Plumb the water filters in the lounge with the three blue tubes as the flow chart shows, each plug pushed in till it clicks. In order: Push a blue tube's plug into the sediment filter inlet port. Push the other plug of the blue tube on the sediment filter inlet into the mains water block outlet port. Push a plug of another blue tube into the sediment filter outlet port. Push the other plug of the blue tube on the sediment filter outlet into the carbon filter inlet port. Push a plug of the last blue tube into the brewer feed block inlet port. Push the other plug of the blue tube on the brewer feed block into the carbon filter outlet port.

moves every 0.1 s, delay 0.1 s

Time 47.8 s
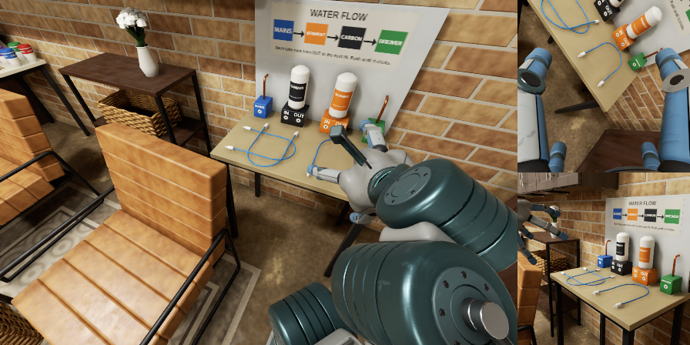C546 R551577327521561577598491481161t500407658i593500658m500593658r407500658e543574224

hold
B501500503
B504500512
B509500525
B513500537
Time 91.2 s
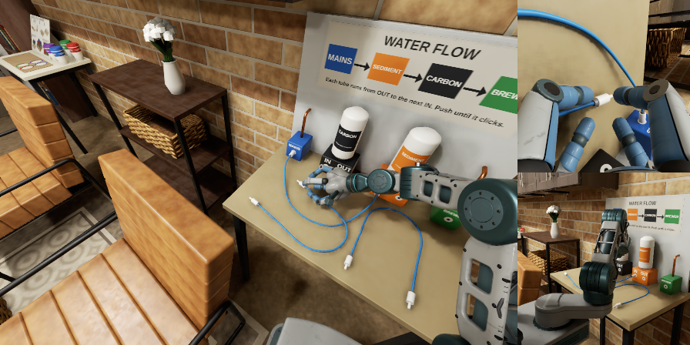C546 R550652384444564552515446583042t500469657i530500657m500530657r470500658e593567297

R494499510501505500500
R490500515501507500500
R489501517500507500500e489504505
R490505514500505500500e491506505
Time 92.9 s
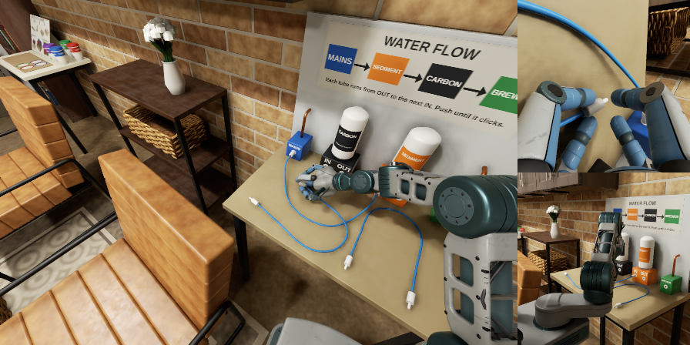C546 R545657392449564558523446581033t500473657i526500657m500526657r475500658e588570302

R500503499t500504500i495500500m500495500r505500500
R500503500t500499500i495500500m500495500r500500499
Ri495500500m500495500r499500500
Ri495500500m500495500
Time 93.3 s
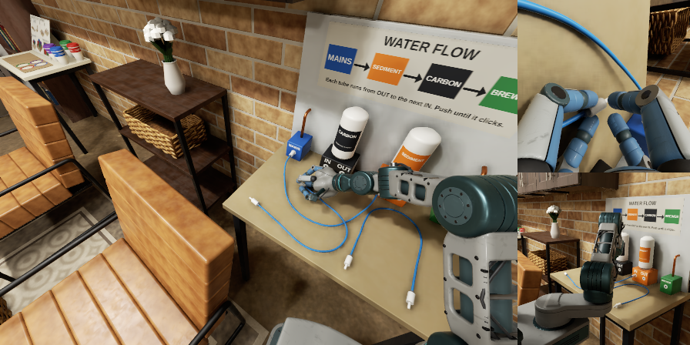C546 R545658392449564558523446581024t500477657i520500657m500520657r478500657e588570302

Ri495500500m500495500
Rt500498501i495500500m500495500
Ri495500500m500495500
Ri495500500m500495500
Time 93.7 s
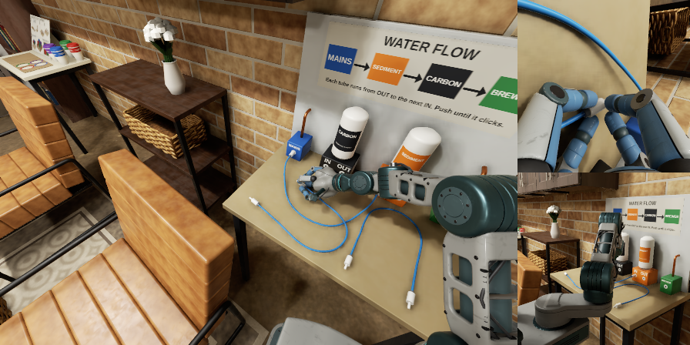C546 R545658392449564558523446581019t500476657i514500658m500514658r477500657e588570303

Ri495500500m500495500
Ri495500500m500494500
Ri494500499m500494499
Rt500506498i487500493m500487493r512500495
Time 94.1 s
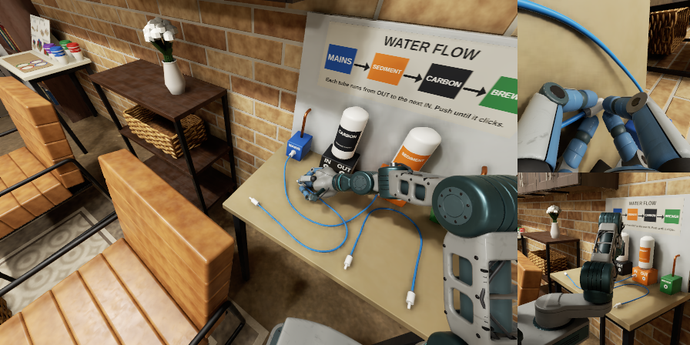C546 R545658392449564558523446581016t500476657i511500659m500511659r477500657e588570303

Rt500514493i476500483m500476483r523500487
Rt500520490i468500475m500468475r532500481
Rt500518490r529500482
Rt500512494i477500484m500477484r521500488
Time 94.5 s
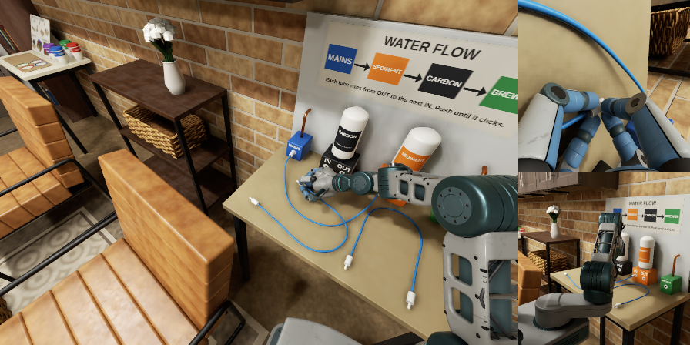C546 R545658392449564558523446581011t500479655i508500657m500508657r481500656e588570303

R500498500t500506497i486500491m500486491r512500494
R500495500t500505498i486500492r511500495
R500490500500501499500t500506498
R500484499500502499500
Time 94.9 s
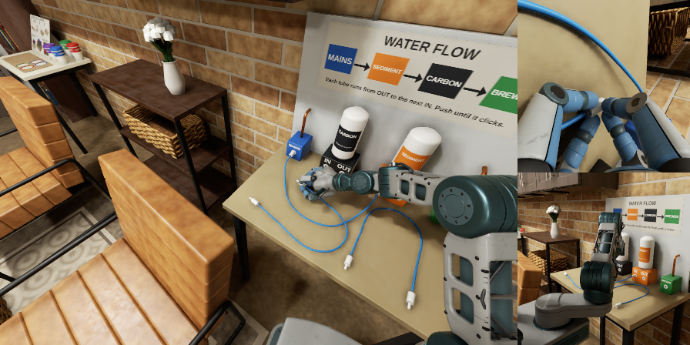C546 R545657392450564558524446581013t500478656i509500657m500509657r480500656e588570302

R500481499499505499500
R502482498499510500500
R501484497499514500500
R502486497500517500500t500508496i484500490m500484490r514500493
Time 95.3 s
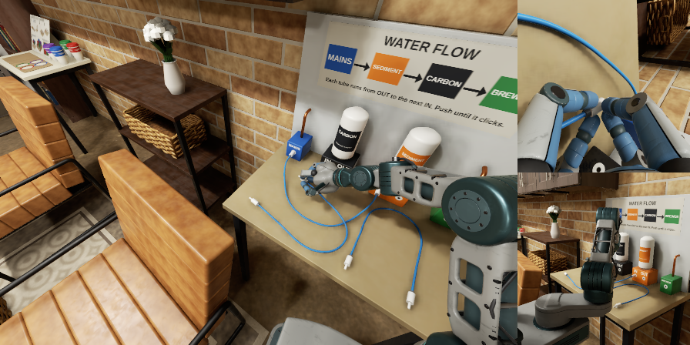C546 R545650392456565562531447579013t500478656i509500657m500509657r480500656e586565297

R502488497500518499500t500510495i481500488m500481488r517500491
R504488497500519499500t500513494i478500485m500478485r520499489
R504488496500519500500t500514493i475500483m500475483r523499487
R505488496500520500500t500516492i473500480m500473480r526499485
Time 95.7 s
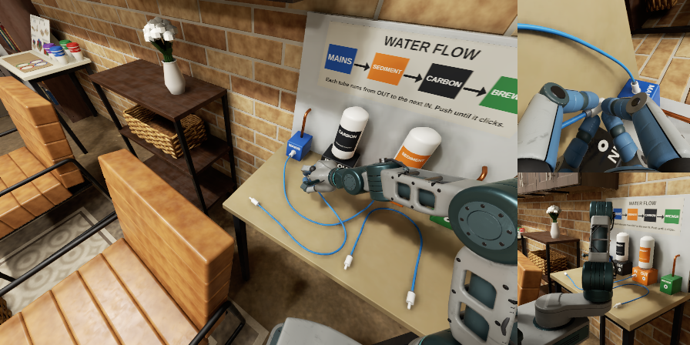C546 R547645391473565571550447568012t500478655i509500657m500509657r480500656e581559290

R508489496500520499500t500517491i470500478m500470478r528499483
R509489496500519499500r528499483
R512490495500519499500r528499483
R515490495500520500500r527499483
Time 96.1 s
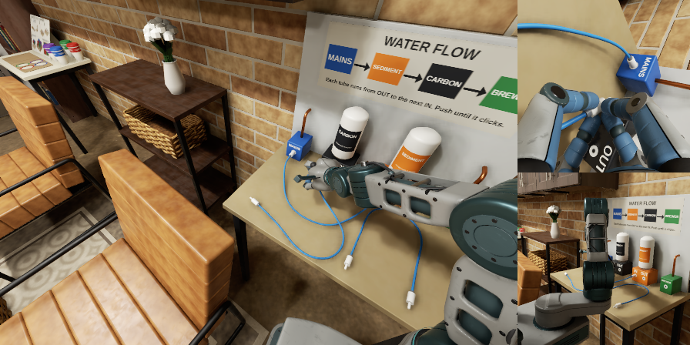C546 R551640389493565575566446552011t500479655i508500657m500508657r481500656e576556285

R517491493500520500500
R521492492500520499500
R526492490500519499500
R530493488500519500500
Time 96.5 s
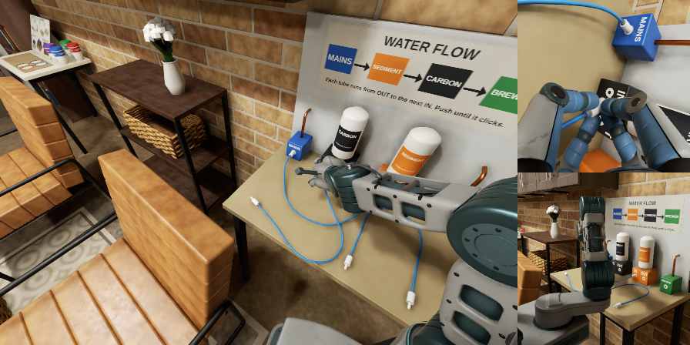C546 R559636386514565575578446532011t500479655i508500657m500508657r481500656e572555283

R535495485500519500500
R540497483499519499500
R545499481499518499500
R548502479500516500500
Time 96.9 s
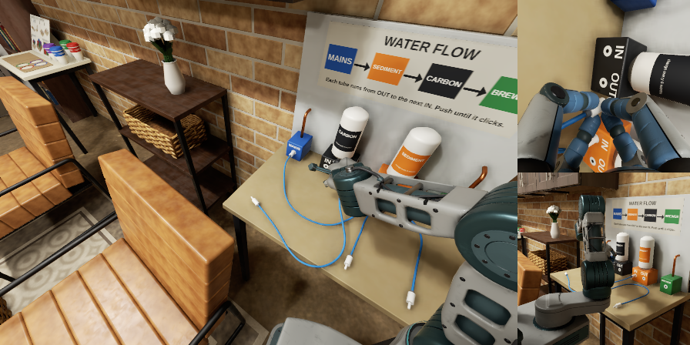C546 R575634379533565568584446510011t500479655i508500657m500508657r481500656e573554281

R549506477500512500500t500515493i474500481m500473481r524499486
R548509475500509499500t500509496i481500488m500481488r516499491
R547512474499507499500t500506498i487500492m500487492r511499495
R545514474r511498495
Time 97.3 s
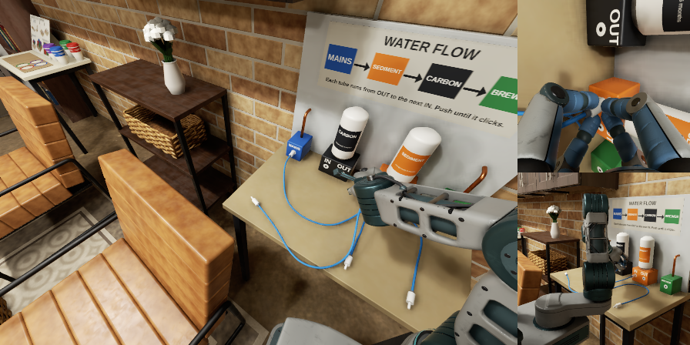C546 R595637369544565562584446497012t500478655i509500657m500509657r481500656e578553277

R543517475500502500500i486500492m500486492r511498495e517501483
R540518478r512498494e515502487
R532519486r512498494e512503496
R523518496r512498494e508504505
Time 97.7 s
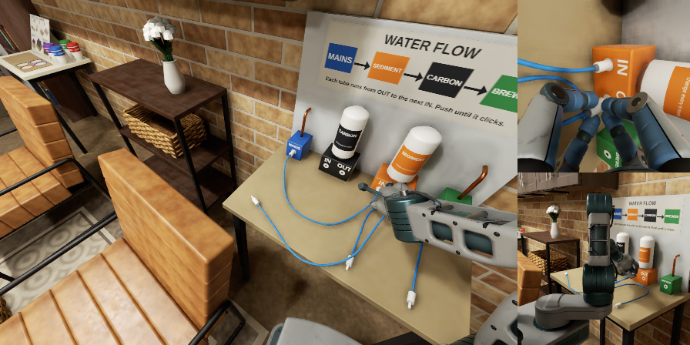C546 R613643360546565561584446494013t500478656i509500657m500509657r480500656e584553271

R514516503t500509495i483500489m500482489r515498492
R508511505500499500500t500511495i480500487m500479487r518498490
R504506504t500510496i481500489m500481489r516498492
Rt500506498i486500492m500486492r512498495
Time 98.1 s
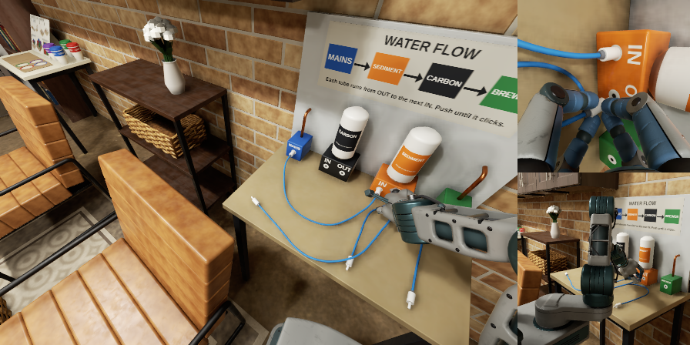C546 R618649361546565561584446495012t500478655i509500657m500509657r480500656e586555274

Rr511498495
Rt500507497r512498495
Rr512498494
Rr512498494
Rr512498494
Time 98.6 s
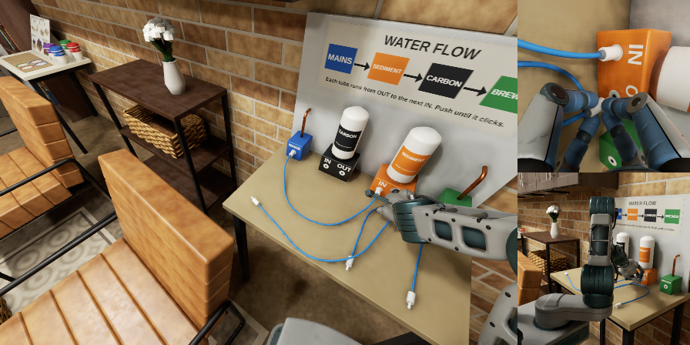C546 R618650361545565561584446495013t500478656i509500657m500509657r480500657e586555275

Rr512498494
Rt500509496i483500490m500483490r514498493
R501500501499501501500t500510496i482500489m500482489r516498492
R502500502498503501500t500510495m500481488r516498491
R503500504499503501500i481500488r516498491
R503500505499502501500r516497491
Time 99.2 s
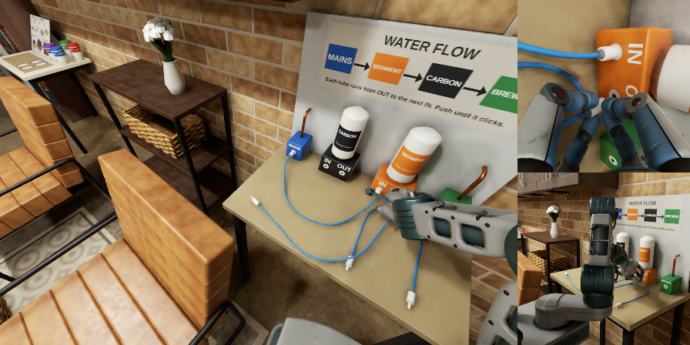C546 R619650361546566559584447494012t500478656i509500657m500509657r480500656e586555275

R504500505r516497492
R504500505r516497492
R504499505r516497492
R504499504r516497492
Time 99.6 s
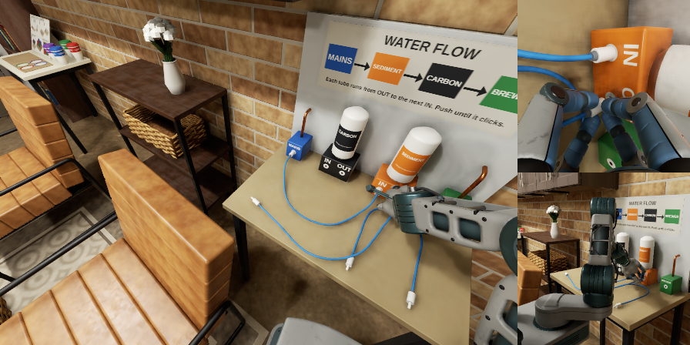C546 R620650364546567558585447493012t500478655i509500657m500509657r480500656e586556277

R503500503r516497492
R503500504501500500500r516497492
R503500504503500498500t500511495i479500487m500479487r518497490
R503501504505500496500t500514494i476500484m500476484r522497488
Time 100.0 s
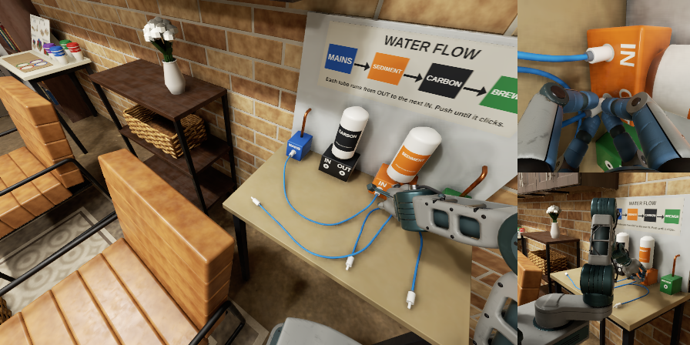C546 R621650365546567558585447493012t500478655i509500657m500509657r480500656e587556278

R502502502508501494500t501516492i472500480m500472480r526497485
R501503500511500492500t501519490i469500476m500469476r529497481
R501502501513500491500t501521488i466500472m500466472r533497478
R501501502512500492500t501523487i463500469m500463469r535497475
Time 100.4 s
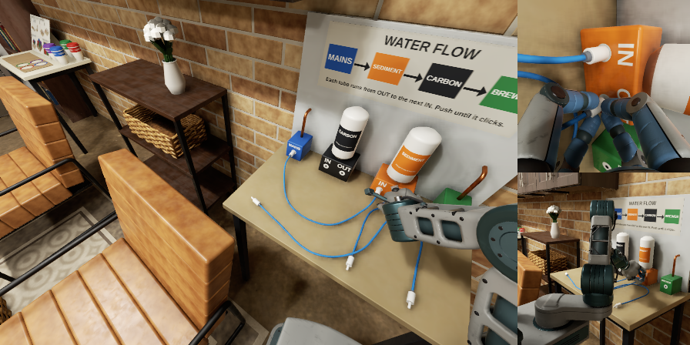C546 R622650365552555565580441486011t500479655i508500656m500508657r481500656e584558282

R503499504r535497475
R504497506502500498500r535497475
R506497508r535497475
R507497509r535497475
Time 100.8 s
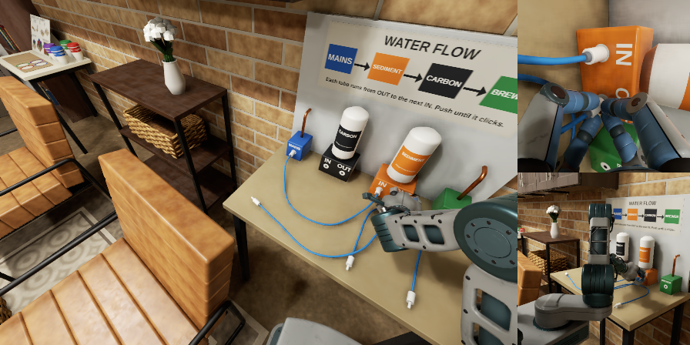C546 R622650365554548569577439482010t500479655i508500656m500508656r481500656e581561286

R507497509
R508497509
R506498508
R506498508
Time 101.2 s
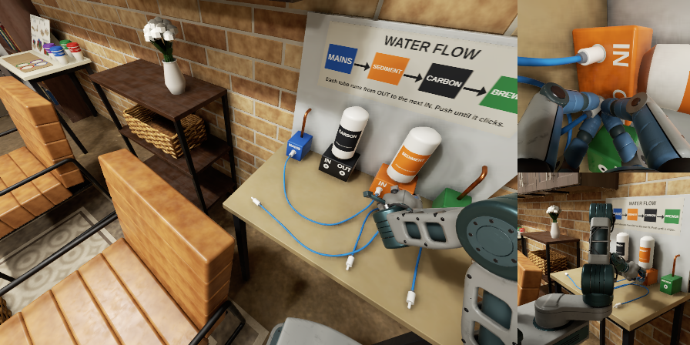C546 R623650367554549568577439483010t500479655i508500656m500508656r482500655e582561286

hold
hold
R503498504
R501498501
R499498499
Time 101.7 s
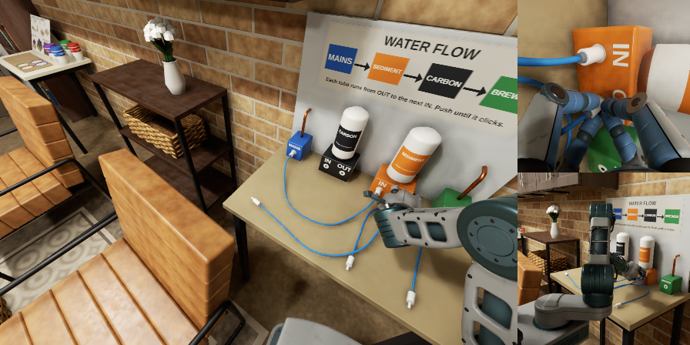C546 R623650366554549568577439483010t500479655i508500656m500508656r482500655e582561286

R498498497
hold
hold
R499498499t500522487i464500470m500464470
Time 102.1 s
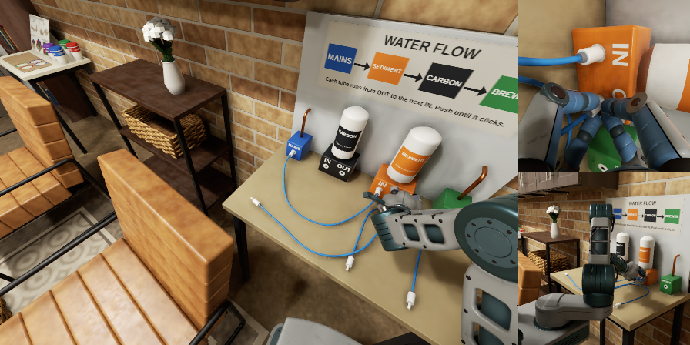C546 R622650366555547569577438482010t500479655i508500656m500508656r482500656e581561285

R500498500500500500500t500515492i476500481m500476481r526500484
Rt500502499i501500495m500501495r505500496
Rt500492503i520500501m500520501r490500502
R499499498t500491503i521500502m500521502r488500502
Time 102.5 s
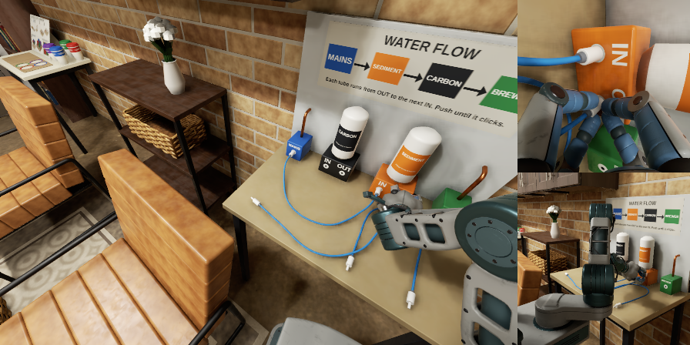C546 R622649366555548569577438482014t500478655i510500655m500510655r480500656e581561285

R497499496t500491502i518500503m500518503r487500502
R495497493i512500502m500511501r492500501
R493495490500499500500t500499500i509500502m500506501r498500500
R491490487499497501500i504500501m500502501
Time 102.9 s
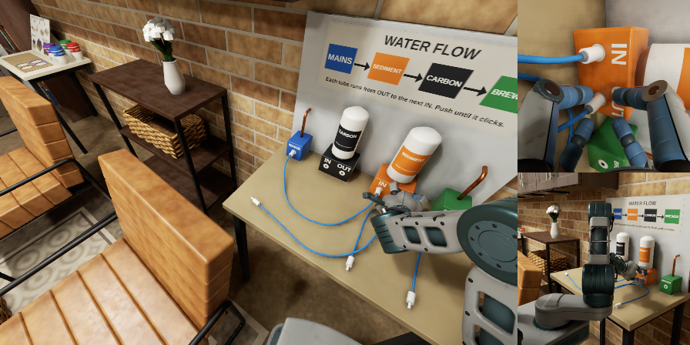C546 R621648364554547569577438482043t500468658i529500657m500530657r468500658e581560284

R490483485498494501500i501500500m500500501
R487477484497490501500i499500500m500499500e514485450
R481475485496487502500r501500500e516486442
R471478488496484502500i499500500e513488448
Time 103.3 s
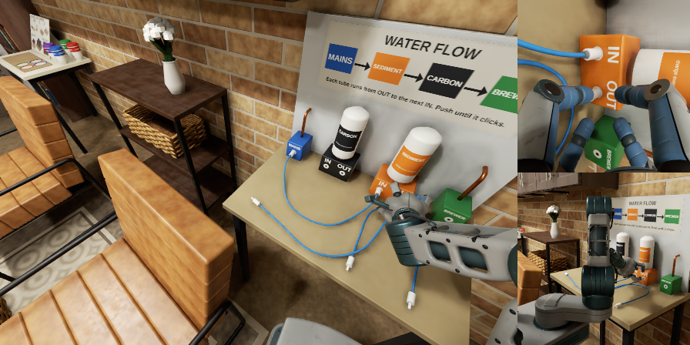C546 R616641358547550573579439492043t500469658i532500658m500531658r469500658e583555271

R459485495496482502500e507492462
R450492501497482501500e502495477
R445496503497481501500
R442500505497480501500
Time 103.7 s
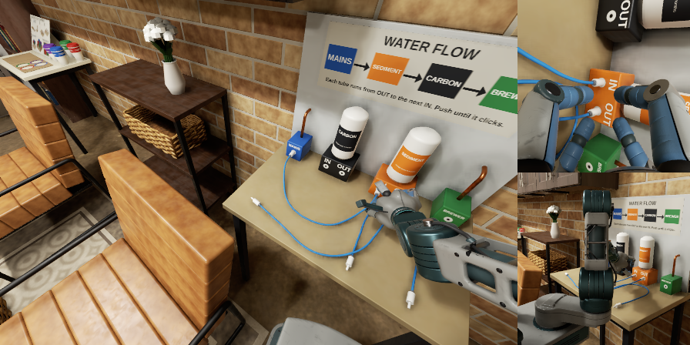C546 R598635356527554580579440514042t500469658i531500658m500530658r469500657e586552255

R443500505497481501500
R443500504498481501500
R442501505498481501500
R443502505498481500500
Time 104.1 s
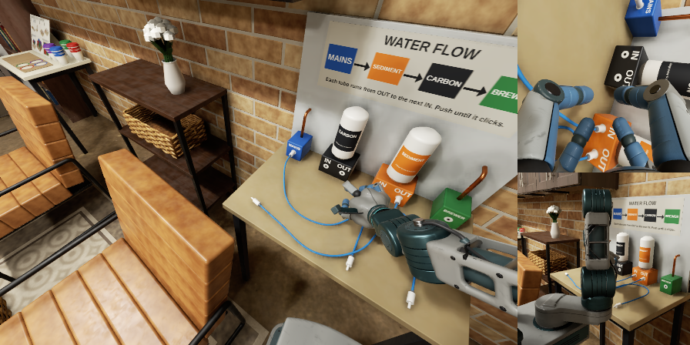C546 R573636358504557582573442537042t500469658i531500658m500530658r469500657e586551254

R443503505497481500500
R443504505497481500500
R443504505497481500500
R443505505498481500500
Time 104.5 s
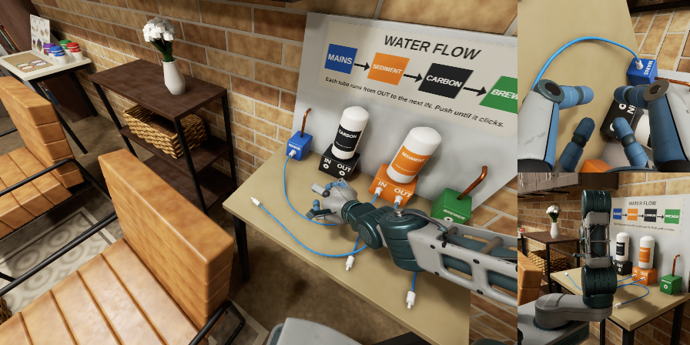C546 R549637360483561578559443557042t500469658i531500658m500530658r469500657e584551259

R443505505498481500500
R444506505498481500500
R445507505498481499500
R452512504498483499500
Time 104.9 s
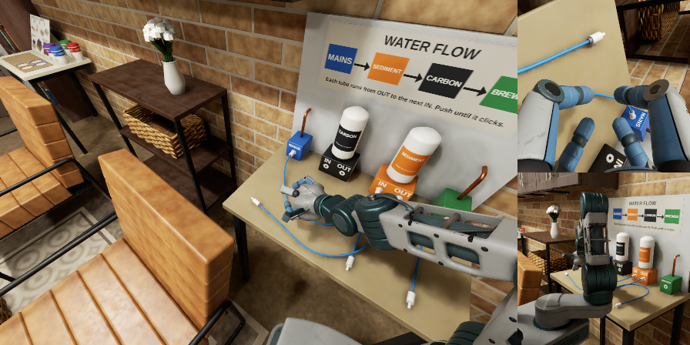C546 R525640362464563569541445573042t500469658i531500658m500530658r469500657e579552269

R459516504499485500500
R470521503500488500500
R479523502500490500500
R487519501500493500500
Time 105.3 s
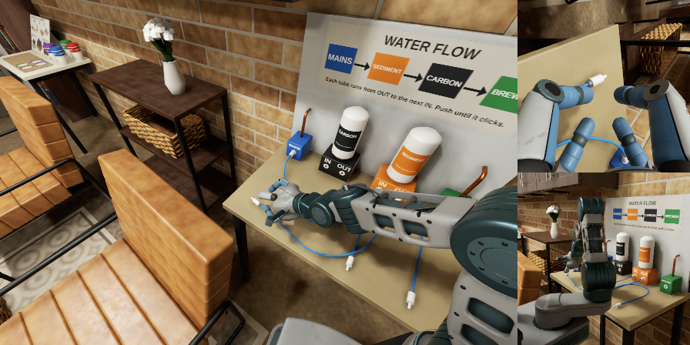C546 R509647363452565559525446580042t500469658i531500658m500530658r469500657e572555281

R493512501500496501500
R497506500500498501500
hold
hold
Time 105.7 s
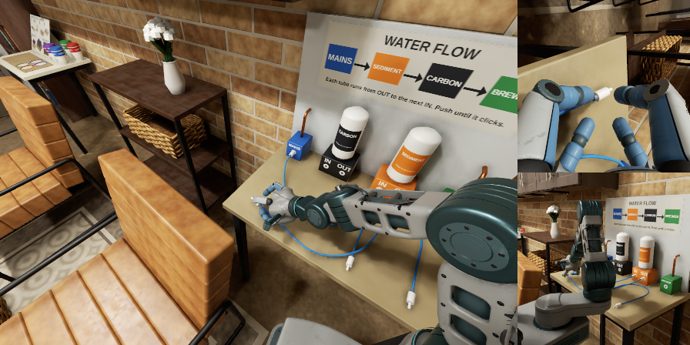C546 R506652364448564556521446581042t500469658i531500658m500530658r469500657e569558286

hold
R497500504
R493500508
R488501513
R486502515500499500500
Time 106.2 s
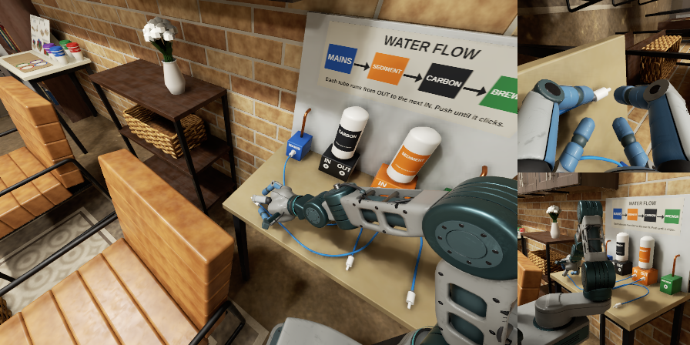C546 R504652365448564556521446581042t500469658i531500658m500530658r469500657e568559288

R489506513
R493510508
R496509504
R498506502
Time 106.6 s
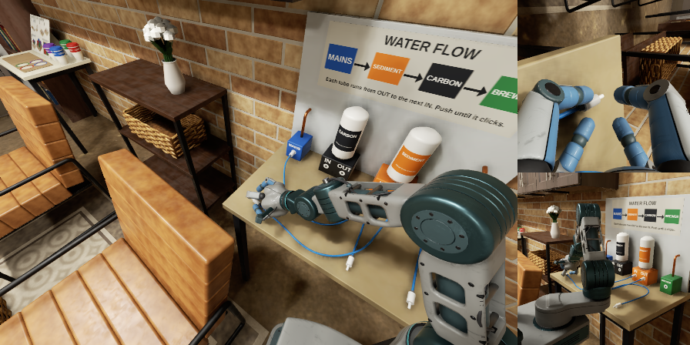C546 R500654370447564556520446582042t500469658i531500658m500530658r469500657e564561293

R499503501
hold
hold
R500501500t500506500i495500500m500494500r505500500
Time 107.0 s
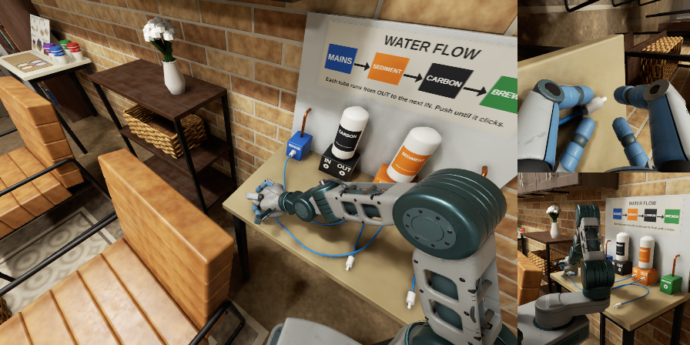C546 R499656371447564556520446582042t500469658i531500658m500530658r469500657e563562294

R500503500
R500503500t500506500i495500500r505500500
R500503500t500506500i495500500m500494500r505500500
R500503500t500506500i495500500m500494500r505500500
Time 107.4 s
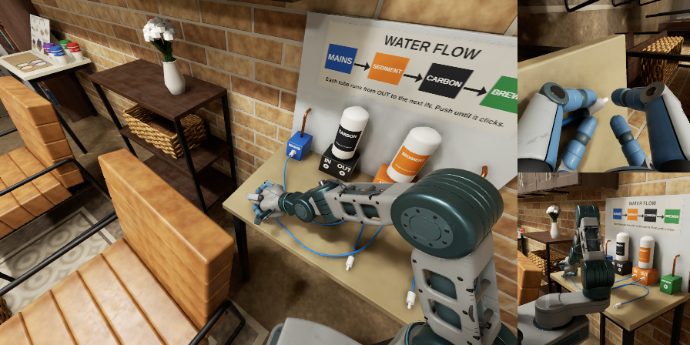C546 R499657371447564556520446582031t500475658i526500658m500525658r474500657e563563295

R500503500t500506500i495500500r505500500
R500503500t500500499i495500500m500494500r499500500
Rt500499499i495500500m500494500r499500500
Ri495500500m500494500
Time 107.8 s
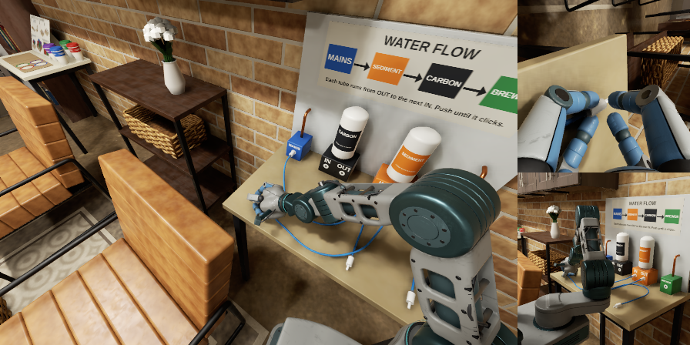C546 R499657371447564556521446581021t500478658i520500658m500518658r477500658e563563295

Ri495500500m500494500
Ri495500500m500494500
Ri494500500m500494500
Ri494500500m500494500
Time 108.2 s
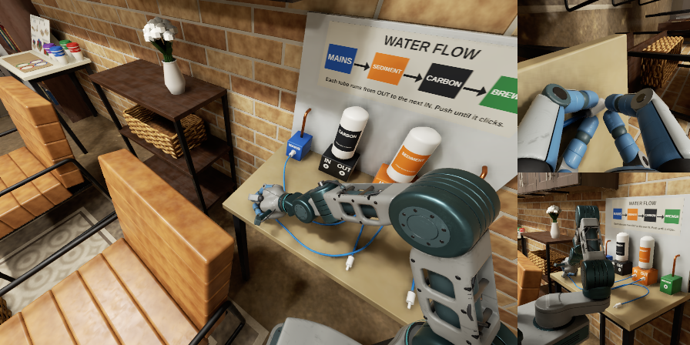C546 R499657371447564556521446581015t500477658i515500658m500512658r477500657e563563295

Ri494500499m500495499
Ri493500499
Rt500504498i493500496m500492496r505500498
Rt500512495i481500489m500480488r517500492
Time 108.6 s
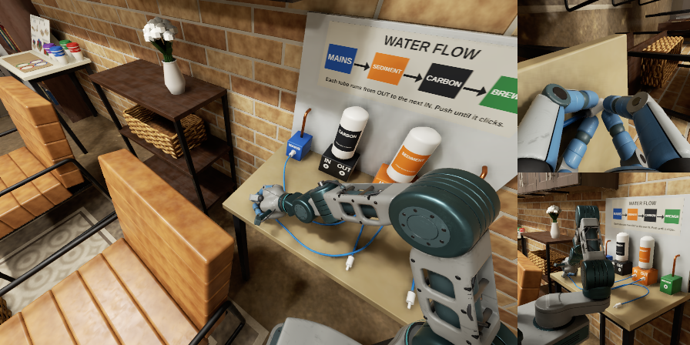C546 R499657371447564556521446581013t500478657i512500659m500509659r477500657e563563295

Rt500519490i470500479m500470478r528500484
Rt500520489i467500476m500467475r531500481
hold
Rt500513494i475500484m500476484r523500488
